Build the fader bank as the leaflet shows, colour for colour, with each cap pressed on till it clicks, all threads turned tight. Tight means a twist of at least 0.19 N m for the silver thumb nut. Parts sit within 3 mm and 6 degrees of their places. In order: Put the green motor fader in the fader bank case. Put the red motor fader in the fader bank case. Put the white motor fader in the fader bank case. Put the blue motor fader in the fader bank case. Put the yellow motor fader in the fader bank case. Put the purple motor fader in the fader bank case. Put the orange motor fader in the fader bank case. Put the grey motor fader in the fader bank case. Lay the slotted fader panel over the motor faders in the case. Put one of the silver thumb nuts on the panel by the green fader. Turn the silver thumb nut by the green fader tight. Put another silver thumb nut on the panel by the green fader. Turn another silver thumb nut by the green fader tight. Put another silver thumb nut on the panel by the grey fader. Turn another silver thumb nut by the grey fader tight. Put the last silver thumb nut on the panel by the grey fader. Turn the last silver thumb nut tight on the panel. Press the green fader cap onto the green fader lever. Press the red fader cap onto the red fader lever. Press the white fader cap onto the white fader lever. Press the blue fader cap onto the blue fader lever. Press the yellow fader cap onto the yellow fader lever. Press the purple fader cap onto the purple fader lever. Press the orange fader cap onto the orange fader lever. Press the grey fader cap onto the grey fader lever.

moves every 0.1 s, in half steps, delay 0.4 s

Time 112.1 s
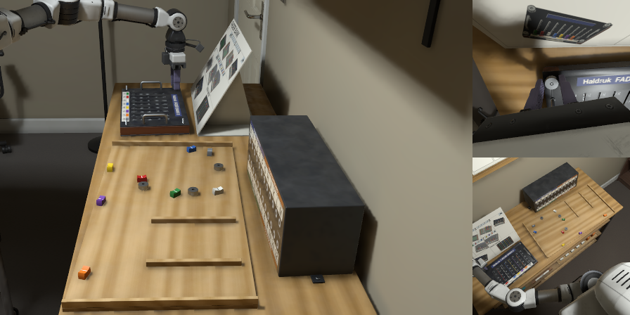C526 R455654695500600500552500415030e375580655

R500500500500386500500
R500500500501386502500
R502500499500386500500
R500500500500384500500
R500498500500384500500
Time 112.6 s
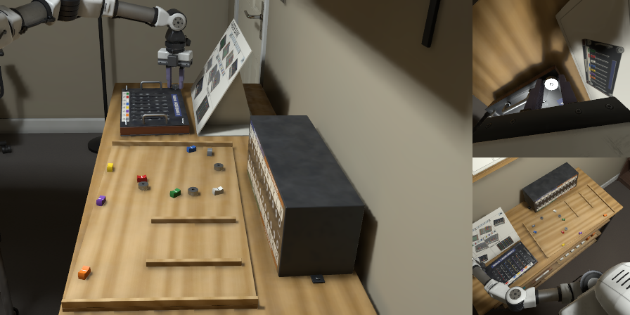C526 R455654695500600500600500507030e376577655

R500498500501386502469
R500500500501386502500
R500502500502400499500
R500500500500480500500
R500498500500568500500
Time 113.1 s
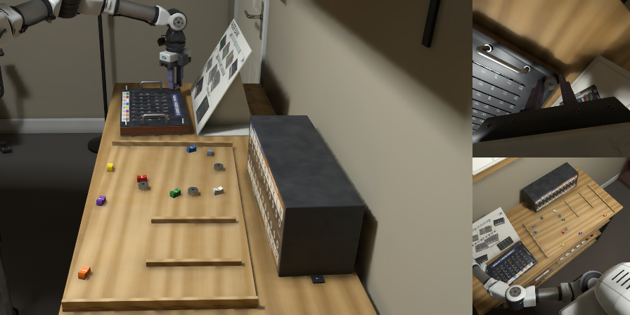C526 R455653695500600500540500591030e377574654

R499498503500608500500
R499498503500616500500
R499498503499616498500
R499498503497616499500
R499498503500614500500
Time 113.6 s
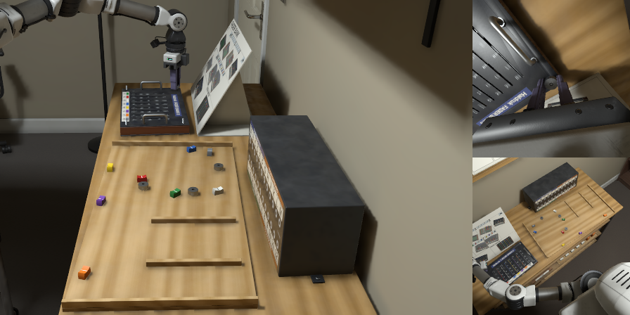C526 R455654694500600500545500589023e377574654

R499498503500614500500
R499498503500616500500
R499498503500616500500
R499498503500614500500
R499498503499614498500
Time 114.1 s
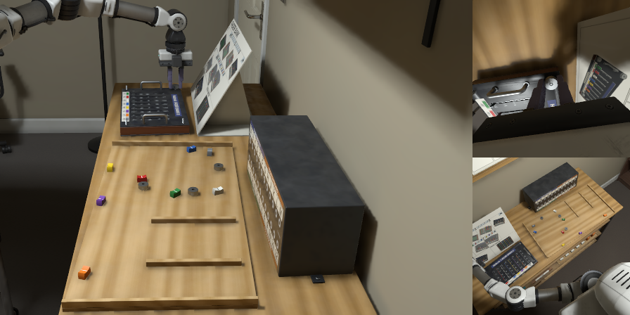C526 R455654694500600500600500501023e376577655

R499498503500616500500
R499498503500616500500
R499498503499614498500
R499498503500614500500
R499498503498616501500
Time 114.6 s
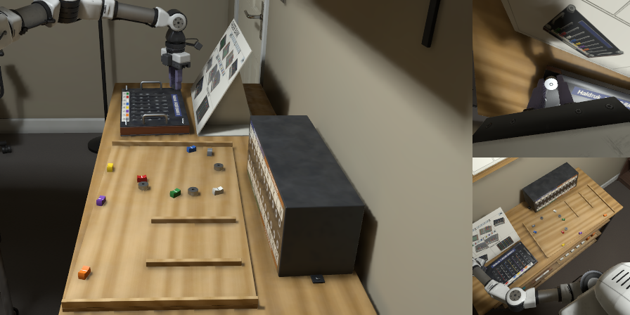C526 R455654694500600500547500412023e375580655

R499498503498616501500
R499498503500614500500
R499498503500614500500
R499498503498616501500
R499498503498616501500
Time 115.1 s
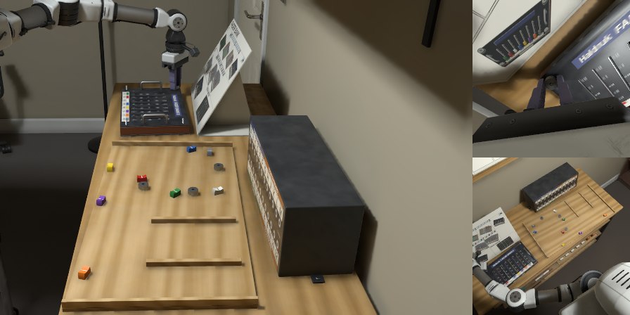C526 R455654694500600500444500417023e374582656

R499498503500614500500
R499498503500614500510
R499498503500616500508
R499498503500608500500
R499498503500566500500
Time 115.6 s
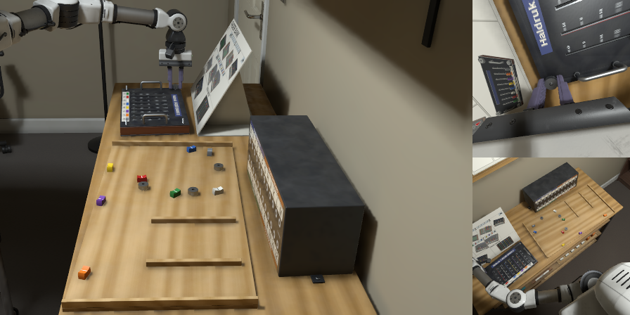C526 R455654694500600500401500511023e374584656

R498498501500524500500
hold
R502500499
hold
hold
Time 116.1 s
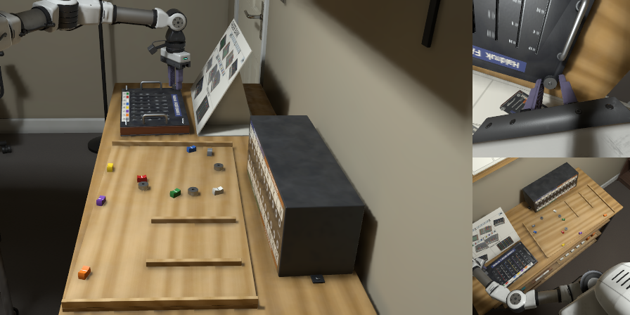C526 R455654695500600500434500575031e373584656

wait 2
R500500500500450500500
R500500500500402500500
R500500500500386500500
R500500500500386500500
R500500500500386500500
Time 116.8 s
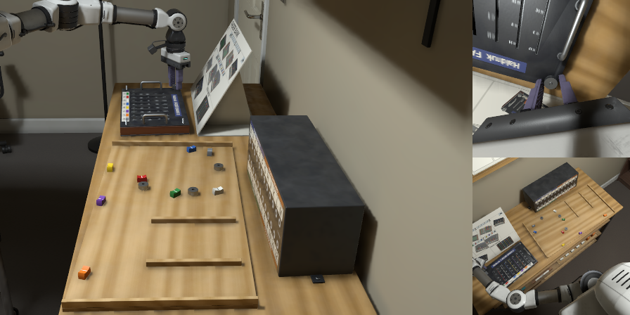C526 R455654695500600500430500572031e374584656

R500500500500386500500
R500500500500384500500
R500500500500384500500
R500500500503386501500
R500500500503386501500
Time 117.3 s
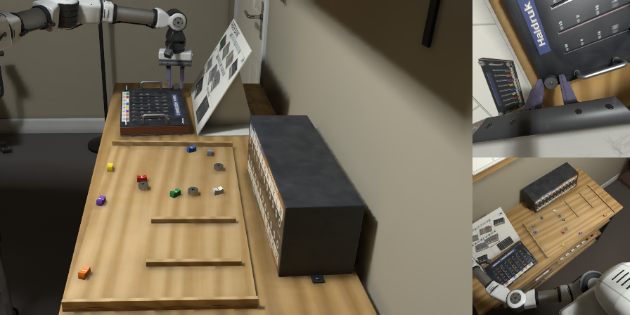C526 R455654695500600500404500474031e374583656

R500500500500384500500
R498500501500384500500
R500500500500386500500
R500500500502386499500
R500500500502384499500
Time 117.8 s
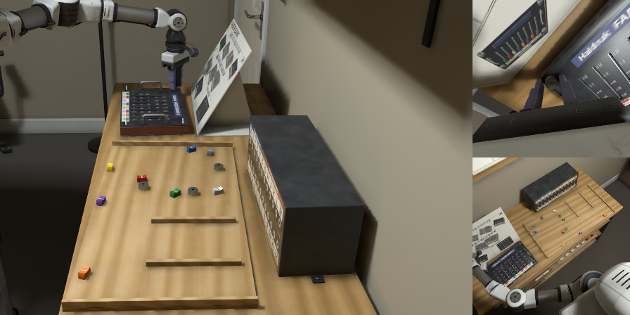C526 R455654695500600500479500402031e374581656

R500498500500384500500
R500498500500386500500e508486498
R500500500501386502500
R500500500500386500500
R500500500500384500500
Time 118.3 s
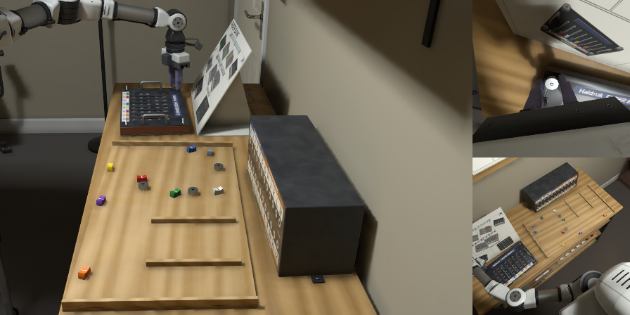C526 R455654695500600500577500436031e375579655

R498500501501384502500
R502500499500386500500
R500500500502386499500
R500500500500384500469
R500500500501384502500
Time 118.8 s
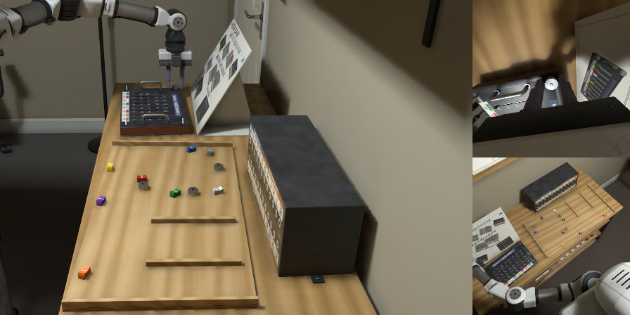C526 R455654695500600500592500539031e376576654

R500500500501402502500
R500500500500482500500
R501500502499568498500
R501500502500608500500
R501500502500616500500
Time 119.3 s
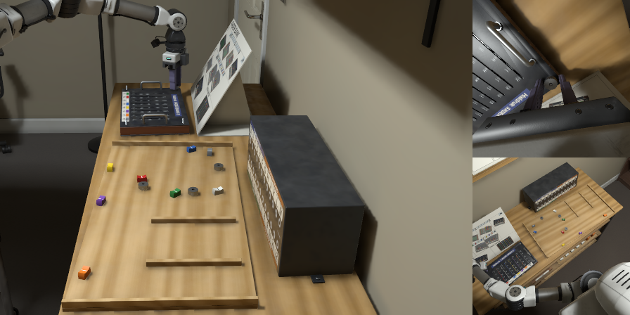C526 R455654695499600500510500599031e377573654

R501500502499616498500
R501498502499616498500
R501498502500616500500
R500498500500616500500
R500498500500616500500
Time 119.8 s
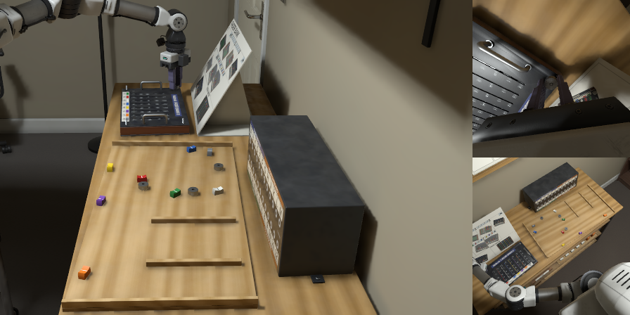C526 R455654694499600500571500570023e376576654

R498498501498616501500
R498498501498616501500
R498498501500616500500
R498498501500614500500
R498498501498614501500
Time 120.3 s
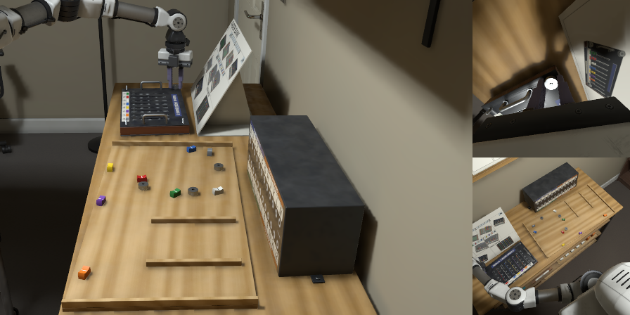C526 R455654694500600500595500469023e375579655

R498498501498616501500
R498498501499616498500
R498498501499614498500
R498498501498614501500
R498498501498616501500
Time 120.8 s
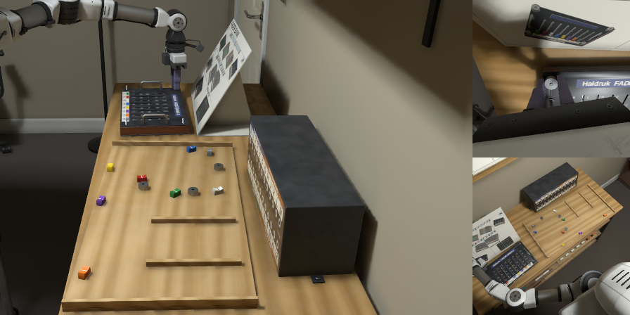C526 R455654694499600500517500401023e375581655

R499498503500616500500
R499498503500614500500
R499498503500614500500
R499498503500616500500
R499498503500616500510
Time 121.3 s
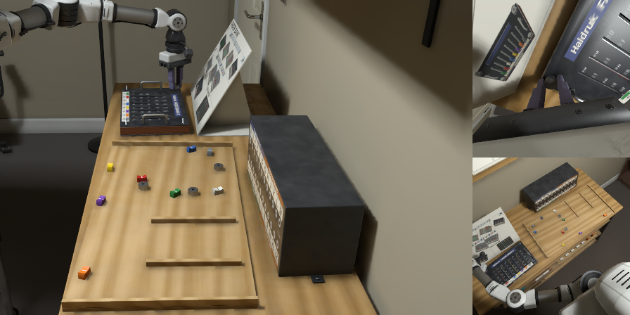C526 R455654694500600500420500440023e374583656

R499498503500614500507
R499498503500598500500
R499498503500518500500
R502500499500432500500
R502500499501392502500
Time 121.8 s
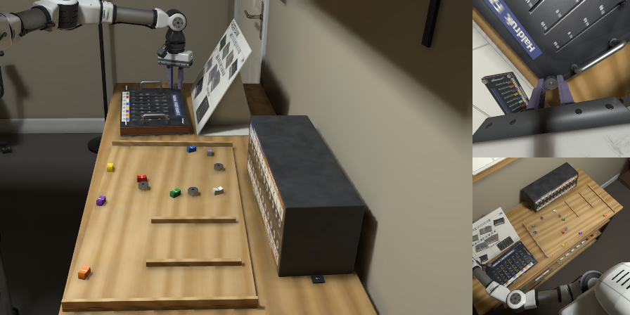C526 R455654694500600500410500543023e374584656

R501500497501386502500
R499500498502386499500
R500500500502386499500
R500500500500384500500
R502502499500384500500
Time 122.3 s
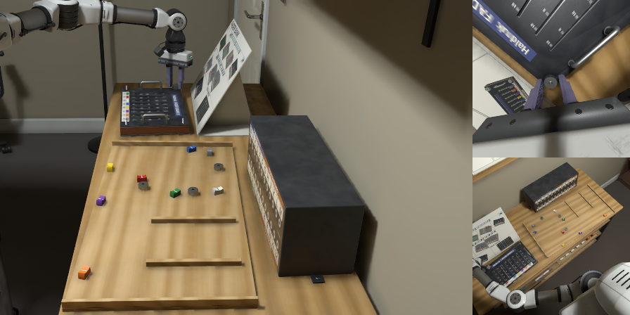C526 R455654695499600500401499516030e374584656

R500500500500386500500
R500500500500386500500
R500500500502384499500
R500500500502384499500
R498498501500386500500
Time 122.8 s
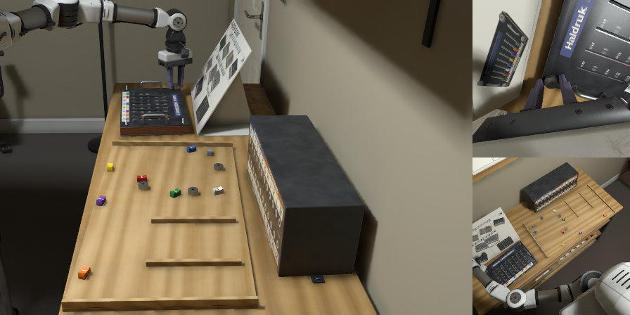C526 R455654694500600500440500420030e374582656

R500500500500386500500e508486498
R500500500501384502500
R500500500500384500500
R500500500500386500500
R500500500500386500500
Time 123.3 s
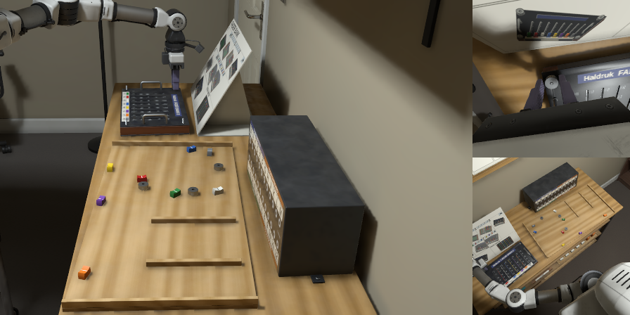C526 R455653695500600500542500409030e375580655

R500500500503384501500
R500500500501384502500
R500498500500386500500
R500500500500386500500
R500500500500386500500
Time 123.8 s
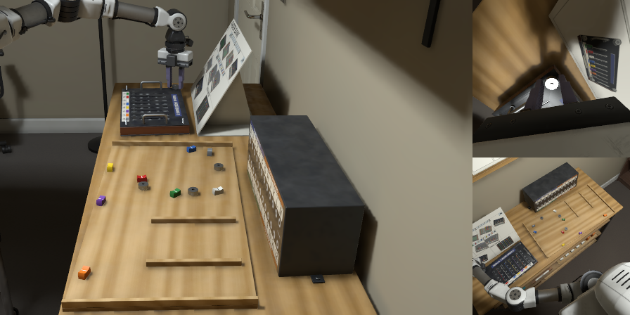C526 R455654695500600500600500496030e375577655

R502500499502384499469
R500500500501384502500
R500500500500394500500
R500500500500434500500
R499498503500476500500
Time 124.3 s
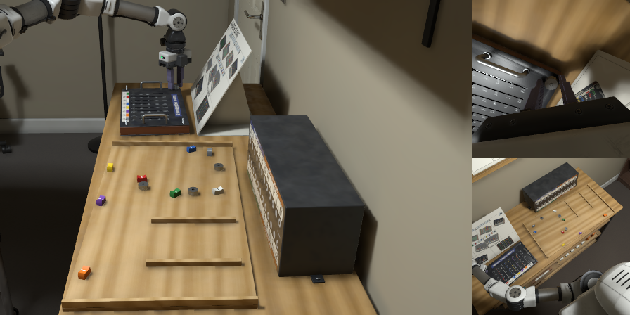C526 R455654695500600500550500587030e376574654

hold
hold
hold
hold
R498500501500550500500
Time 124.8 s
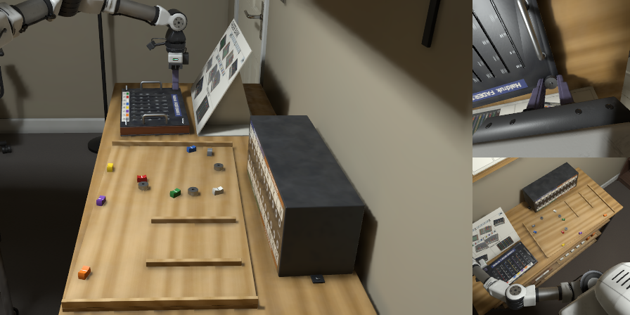C526 R455654694500600500489500599023e377573653

R498500501500598500500
R499500503500614500500
R499498503500614500500
R499498503500614500500
R499498503500616500500
R499498503498616501500
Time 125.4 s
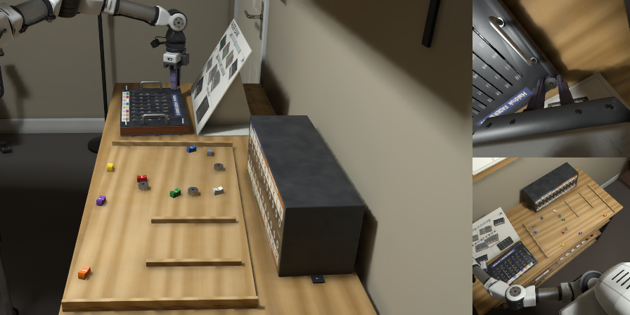C526 R455654694500600500545500589023e377575654

R499498503498616501500
R499498503500614500500
R499498503500614500500
R499498503500616500500
R499498503499616498500
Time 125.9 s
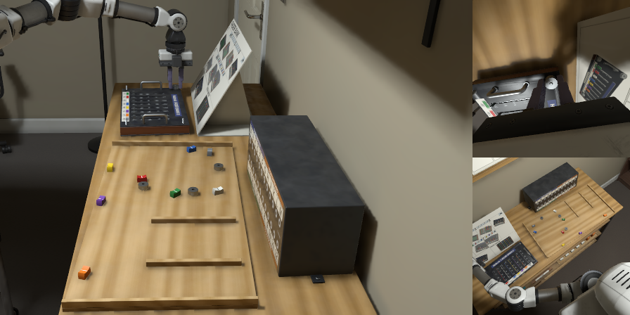C526 R455654694500600500600500501023e376578655

R499498503499614498500
R499498503500614500500
R499498503500616500500
R499498503499616498500
R499498503499616498500
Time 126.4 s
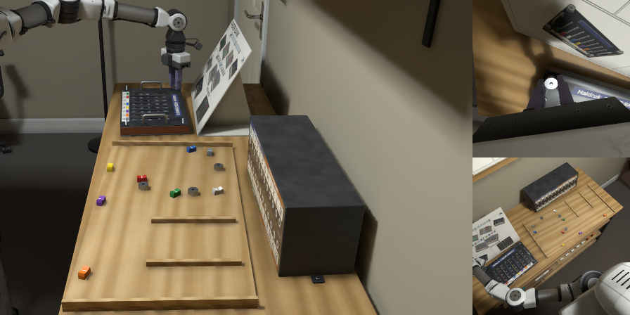C526 R455654694500600500548500412023e375580655

R501498502500616500500
R501498502498614501500
R501498502498614501500
R501498502500616500500
R498498501500616500500
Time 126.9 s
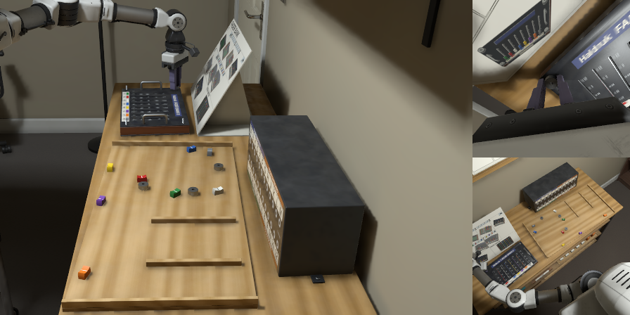C526 R455654694500600500444500417023e374582656

R498498501500616500500
R498498501500614500510
R500498500498614501507
R500498500498600501500
R498498501500520500500
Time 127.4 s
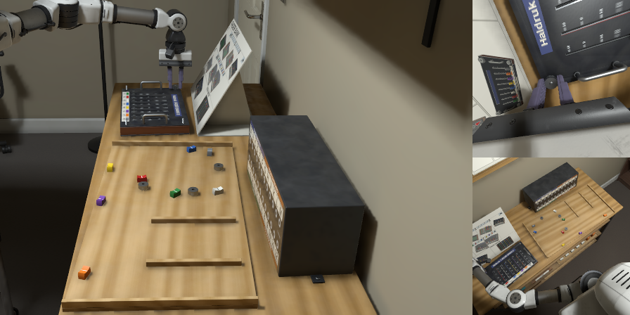C526 R455654694500600500401500511023e374584656

R500498500500432500500
R502500499500392500500
R500502500500386500500
R500500500502386499500
R500500500502384499500
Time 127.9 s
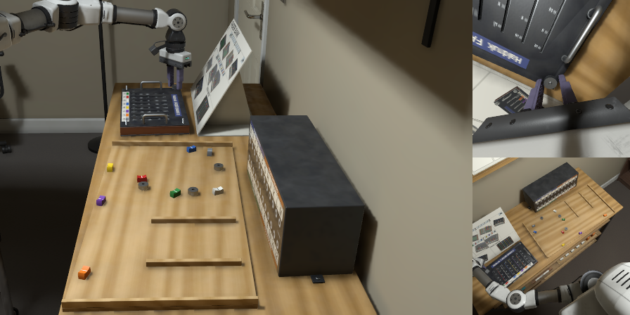C526 R455653695500600500412500547030e374584656

R500500500500384500500
R500500500500384500500
R500500500500386500500
R500500500500386500500
R500500500500384500500
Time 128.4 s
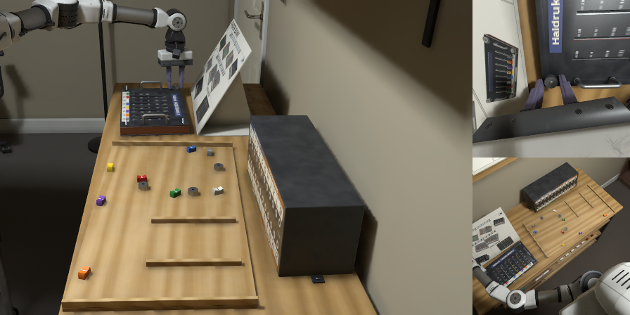C526 R455654695500600500417500444030e374583656

R500500500501384502500
R500500500501386502500
R500498500502386499500
R500500500502384499500
R500500500500384500500e505486497
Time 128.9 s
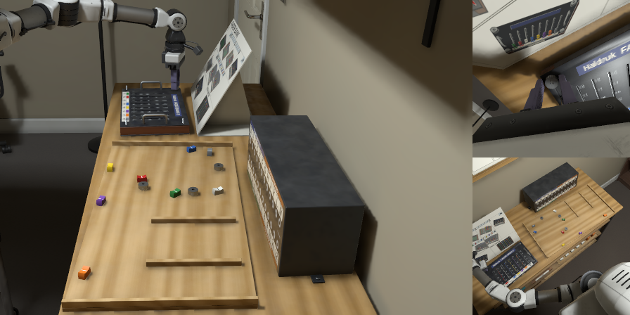C526 R455654695499600500512500401030e375581656

R500500500500386500500
R498498501500386500500
R500500500500386500500
R502500499501384502500
R500500500501384502500
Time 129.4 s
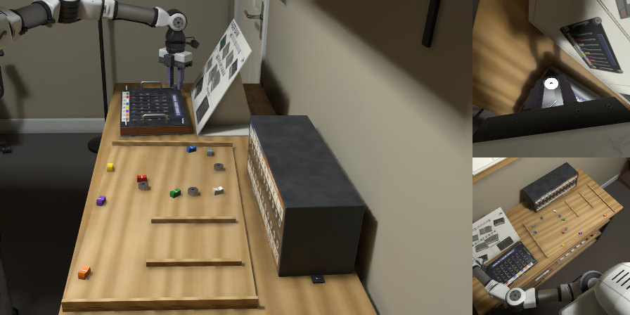C526 R455654695500600500593500464030e375578655

R500500500502386499500
R500500500502386499500
R500500500500384500469
R500500500500386500500
R500500500500402500500
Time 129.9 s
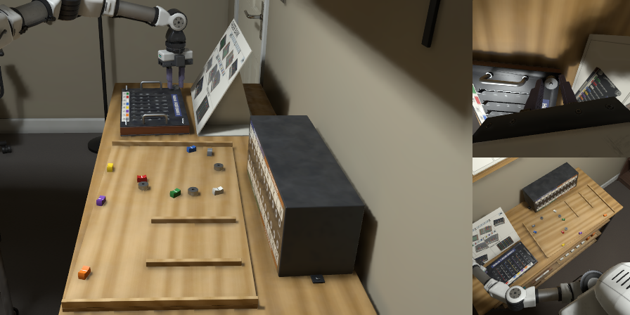C526 R455654695500600500575500566030e376576654

R500500500500480500500
R500500500498564501500
R499500503500604500500
R501500502500612500500
R501500502500612500500
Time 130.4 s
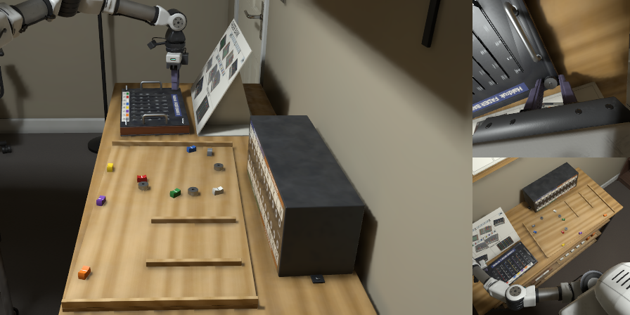C526 R455654694500600500507500600024e377574654

R501500502500612500500
R499500503499612498500
R499500503499612498500
R498500501500612500500
R498498501500612500500
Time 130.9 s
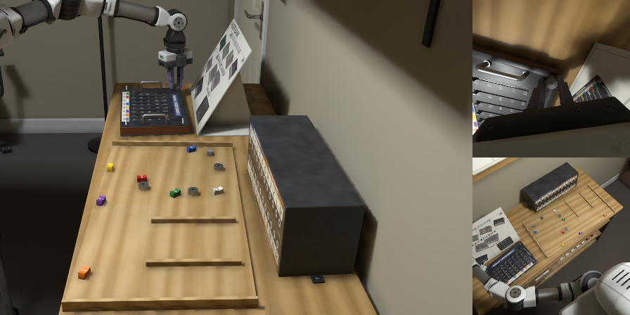C526 R455654694499600500589500546023e376576654

R500498500500612500500
R499498503500612500500
R499498503500612500500
R499498503500612500500
R498498501498612501500
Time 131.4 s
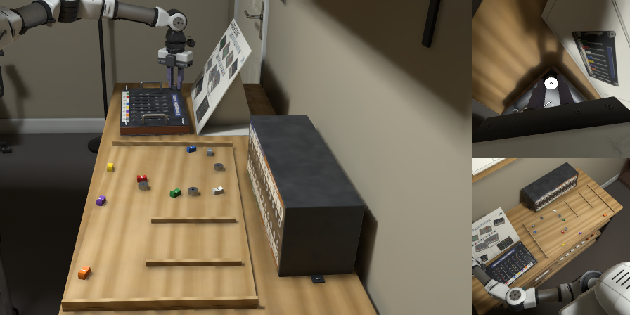C526 R455654694500600500584500445023e375579655

R498498501498610501500
R498498501497610499500
R499498503497612499500
R499498503500612500500
R499498503500612500500
